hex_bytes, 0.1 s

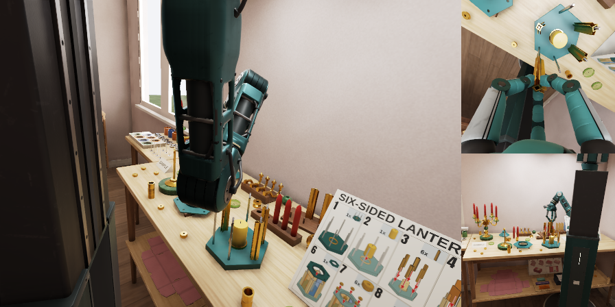R -4 263 629, -5 100 -5, 63 -1 -77, 8, tips 0 -13 152, 8 5 151, -13 7 151. Base. Camera 544, 3 33 95, 100 -9 0

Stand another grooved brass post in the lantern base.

80580283F800800800F79800800800800800800800800800800800800
